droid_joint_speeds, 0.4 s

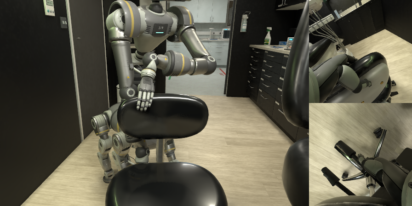R joints 42 7 -73 16 -40 -34 -18, 461 -296 352, 64 -72 -27, -5 31 -95, 0, tips 50 79 70, 24 89 101, 5 77 109, -12 71 104, -30 70 90. L joints 82 -4 -92 106 22 -79 80, 441 -256 783, -14 -20 -97, -85 53 1, 62, tips 20 -17 104, 18 -91 103, 3 -93 104, -11 -93 101, -23 -90 84. Torso joints 145. Camera 1166 -722 1062, -76 57 -30, 60 80 0

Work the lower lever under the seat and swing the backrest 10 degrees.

[0.02, 0.00, 0.01, -0.01, 0.01, 0.02, -0.03, 1.00, 0.000, 0.000, 0.000, 0.000, 0.000, 0.000, 0.000, 0.000, 0.000, 0.000, 0.000, 0.000, 0.000, 0.000, 0.000, 0.02, -0.04, 0.06, -0.15, 0.13, 0.08, -0.09, 0.40, 0.000, 0.000, 0.000, 0.000, 0.000, 0.000, 0.000, 0.000, 0.000, 0.000, 0.000, 0.000, 0.000, 0.000, 0.000, 0.000]
